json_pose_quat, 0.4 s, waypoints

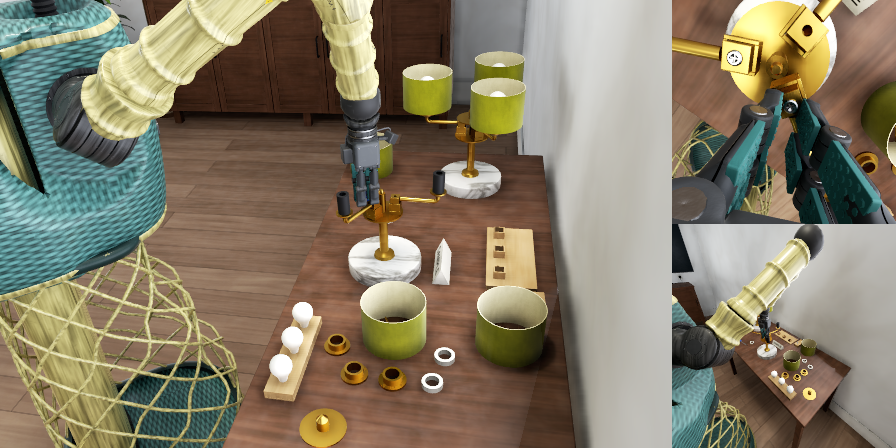R 582 -271 222, 0 0 -100, -27 -96 0, 15. Base. Camera 0 -1370 937, 35 77 -53, 89 -46 -7
{"arm": {"position": [0.582, -0.271, 0.222], "rotation": [0.001, 0.991, -0.135, 0.001], "gripper": 0.015}, "base": [0.000, 0.000, 0.000]}

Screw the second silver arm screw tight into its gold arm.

{"arm": {"position": [0.583, -0.286, 0.221], "rotation": [0.000, 0.960, 0.281, -0.002]}, "base": [0.000, 0.000, 0.001]}
